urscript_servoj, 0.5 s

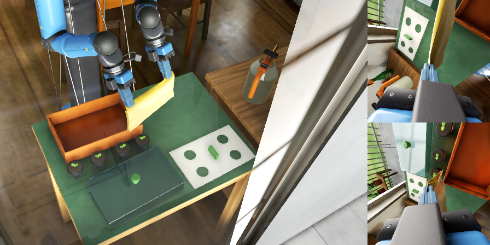R joints -3 -8 134 1 -97 89, 449 -191 226, 48 4 -88, -88 -7 -48, 2. L joints -41 1 124 -21 -103 -53, 432 9 225, 48 4 -88, -87 -7 -48, 2. Torso joints 786. Base. Camera 1114 -780 1239, -37 51 -77, 71 69 12
servoj([-0.0599, -0.1454, 2.3426, 0.0113, -1.6990, 1.5511]) # right
rq_move(249) # right
servoj([-0.7196, 0.0208, 2.1632, -0.3607, -1.8020, -0.9194]) # left
rq_move(249) # left
set_torso([0.786])
set_base([0.000, 0.000, 0.0000])

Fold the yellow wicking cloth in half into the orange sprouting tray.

rq_move(255) # right
servoj([-0.7198, 0.0210, 2.1628, -0.3615, -1.8024, -0.9201]) # left
rq_move(255) # left
set_base([0.000, 0.000, 0.0001])
